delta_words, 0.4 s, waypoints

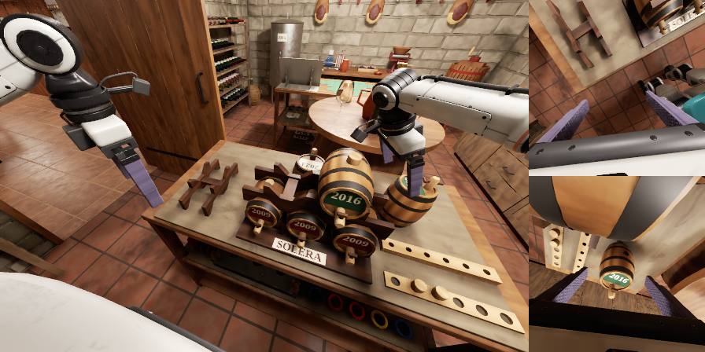R 387 334 379, 49 87 0, 3 -2 100, 128. L -281 286 284, 0 100 0, 76 0 -64, 128. Base. Head 20 42. Camera 555, 0 67 74, 100 0 0

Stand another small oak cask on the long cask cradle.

R right 73 down 126 away 4 tipnear 2 ccw 2 tipright 1 L right 0 open 1 B500500500
